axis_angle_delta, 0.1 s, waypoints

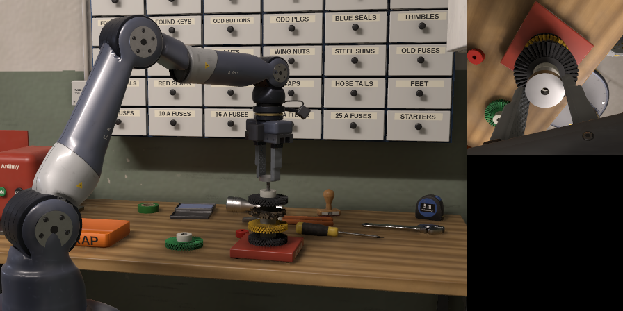R 517 -238 180, 0 1 -100, -48 -88 0, 40. Camera -778 -781 406, 89 43 -13, 44 -90 0

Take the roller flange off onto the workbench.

position: 1.2 4.1 2.6; rotation: -0.64 0.77 0.04 0.3; gripper: 3.1
